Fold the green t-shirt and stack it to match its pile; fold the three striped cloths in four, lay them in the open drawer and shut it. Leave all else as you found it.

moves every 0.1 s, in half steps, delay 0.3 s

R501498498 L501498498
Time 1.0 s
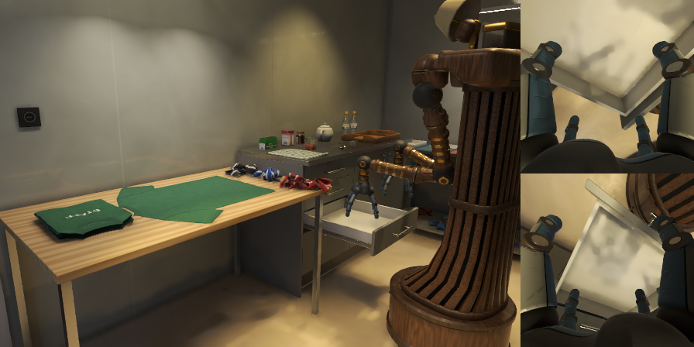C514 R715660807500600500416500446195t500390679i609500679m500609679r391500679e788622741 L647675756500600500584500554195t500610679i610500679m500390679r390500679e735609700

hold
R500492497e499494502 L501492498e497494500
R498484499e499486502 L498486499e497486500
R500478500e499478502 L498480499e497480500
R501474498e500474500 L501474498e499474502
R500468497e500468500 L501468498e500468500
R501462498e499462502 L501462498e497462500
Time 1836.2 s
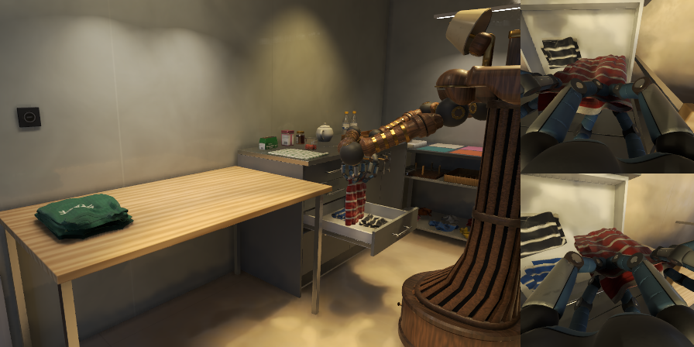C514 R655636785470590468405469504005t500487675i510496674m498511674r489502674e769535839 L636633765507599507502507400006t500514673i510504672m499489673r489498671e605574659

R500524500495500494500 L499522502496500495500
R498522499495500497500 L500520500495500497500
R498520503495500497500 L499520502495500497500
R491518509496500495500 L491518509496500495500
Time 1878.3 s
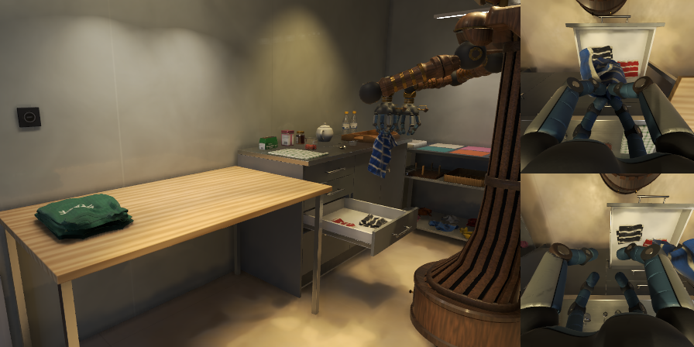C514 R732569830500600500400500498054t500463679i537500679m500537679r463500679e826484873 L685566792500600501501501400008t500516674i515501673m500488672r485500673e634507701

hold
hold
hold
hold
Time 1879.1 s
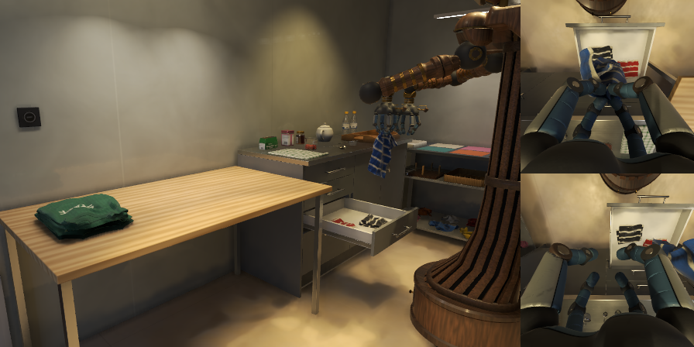C514 R732569830500600500400500498054t500463679i537500679m500537679r463500679e826484873 L685566792500600501501501400008t500516674i515501673m500488672r485500673e634507701

hold
hold
hold
hold
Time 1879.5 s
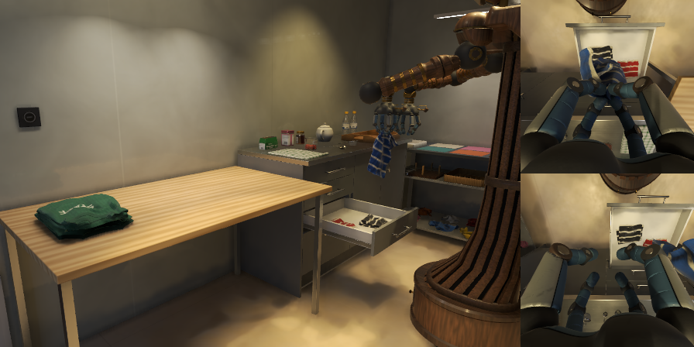C514 R732569830500600500400500498054t500463679i537500679m500537679r463500679e826484873 L685566792500600501501501400008t500516674i515501673m500488672r485500673e634507701

R501490496e497490500 L500490497e500492503
R501474496e497476500 L500476497e500476503
R501460498e497464500 L502460497e500462503
R501454498e497460500 L502454497e500458503
R501456498e497460500 L502454497e500458503
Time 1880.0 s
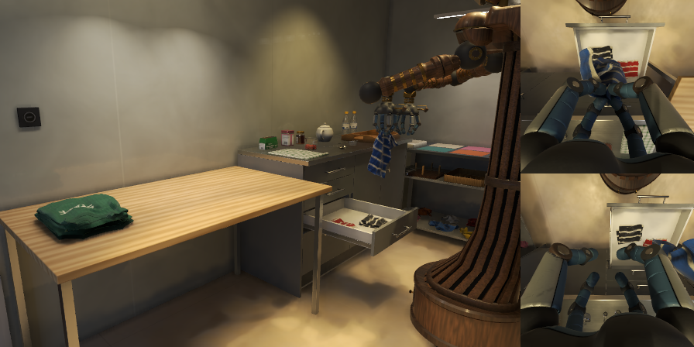C514 R732568830500600500400500498054t500463679i537500679m500537679r463500679e826483873 L684565792500600501501501400008t500516674i515501673m500488672r485500673e634506701

R501464496e496464499 L501464498e502462501
R500480497e496478499 L500480497e502478501
L500494497
hold
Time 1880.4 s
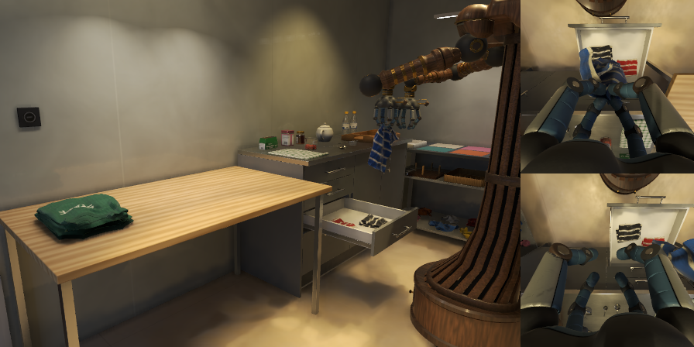C514 R732559830500600500400500498054t500463679i537500679m500537679r463500679e826474873 L685556792500600501501501400008t500516674i515501673m500488672r485500673e634497701

hold
hold
hold
hold
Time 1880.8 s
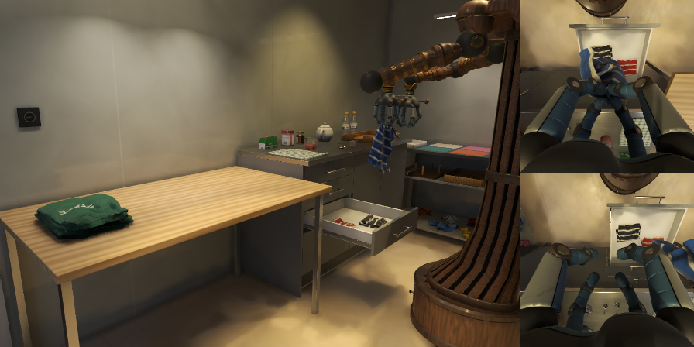C514 R732557830500600500400500498054t500463679i537500679m500537679r463500679e825471873 L684553792500600501501501400008t500516674i515501673m500488672r485500673e634495701

B500504500
B500510500
B500517500
B500524500
B499531500
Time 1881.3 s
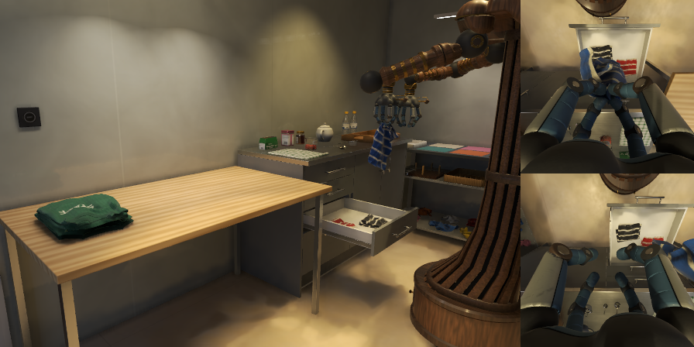C514 R732557830500600500400500498054t500463679i537500679m500537679r463500679e825471873 L685553792500600501501501400008t500516674i515501673m500488672r485500673e634495700

B499537500
B499542500
B500547500
B500551500
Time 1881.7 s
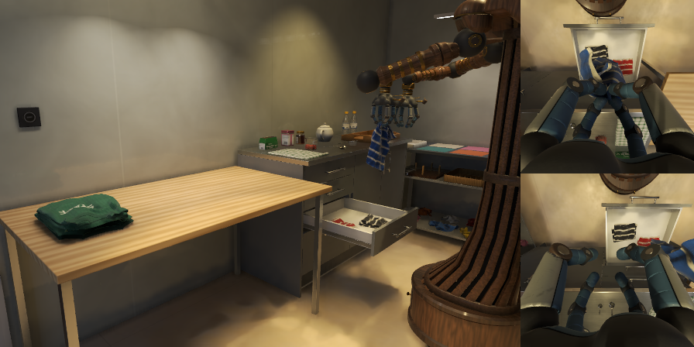C514 R725557822500600500400500498054t500463679i537500679m500537679r463500679e818471865 L677553784500600500501500400008t500516674i515501673m500488672r485500673e627495693

B499555500
B499559500
B499563500
B499565500
